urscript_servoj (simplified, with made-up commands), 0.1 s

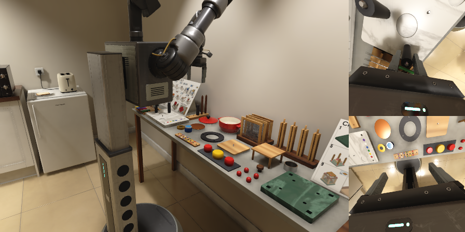R joints 140 7 -118 124 -45 31 -153, 381 -61 382, 0 0 -100, 0 -100 0, 110. L joints 93 62 -122 102 -60 -6 -130, 440 468 90, 1 0 -100, -98 -19 -1, 32. Torso joints 814. Base. Camera -449 -950 587, 57 75 -33, 80 -61 0
right: servoj([2.4481, 0.1141, -2.0538, 2.1610, -0.7844, 0.5387, -2.6632])
right: rq_move(0)
left: servoj([1.6162, 1.0855, -2.1313, 1.7883, -1.0509, -0.0967, -2.2767])
left: rq_move(180)
set_torso([0.814])
set_base([0.000, 0.000, 0.0000])

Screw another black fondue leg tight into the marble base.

right: servoj([2.4544, 0.1169, -2.0509, 2.1594, -0.7856, 0.5472, -2.6644])
left: servoj([1.6131, 1.0904, -2.1116, 1.7933, -1.0697, -0.0973, -1.8064])
set_torso([0.811])
